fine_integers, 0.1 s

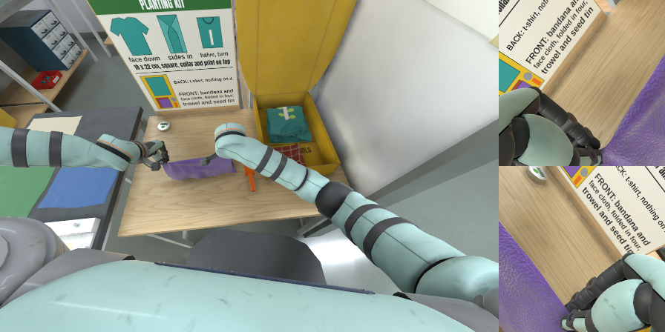R 432 137 912, -1 0 -100, 91 41 -1, 0, tips 13 33 106, 18 43 106, 3 43 105. L 385 344 911, 0 0 -100, -100 -4 0, 0, tips 12 -32 105, 17 -43 106, 4 -41 105. Base. Head 7 55. Camera 99 11 1413, 50 6 -86, 12 -99 -1
43210,13702,91213,-17022,-26331,105,0,1316,3282,10568,1788,4321,10574,308,4262,10519,38474,34392,91062,22588,-21791,7,0,1233,-3189,10485,1716,-4272,10565,397,-4120,10490,0,0,0,1163,9675

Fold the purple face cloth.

42865,13645,90722,-17024,-26331,106,0,1338,4803,9992,1689,3307,10185,358,3842,10299,38110,34330,90564,22583,-21792,2,0,1359,-4457,10038,1659,-3428,10244,359,-3956,10382,-9,12,-2,1163,9675
